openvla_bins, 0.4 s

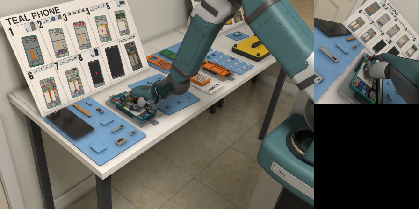R -70 26 1162, -20 73 66, -71 -57 41, 0, tips 33 78 94, 28 117 118, 5 41 64. Base. Camera 1507, 7 -81 -58

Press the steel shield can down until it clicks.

127 120 124 128 128 128 0 128 128 128 128 124 128 128 128 128 128 128 128
